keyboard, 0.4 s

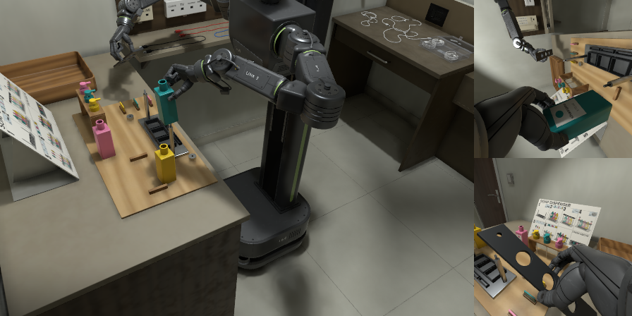R -388 707 1354, 37 82 -44, -76 0 -65, 36, tips 14 12 104, 20 62 105, 6 61 105, -9 36 47, -18 35 43. L -177 619 975, -72 55 -42, 51 1 -86, 40, tips 13 -12 105, 20 -65 106, 5 -65 106, -9 -36 47, -18 -35 42. Base. Camera 1698, 3 66 75, 100 -4 0

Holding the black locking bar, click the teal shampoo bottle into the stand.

R> a1 f1 x15 L> a1 x15
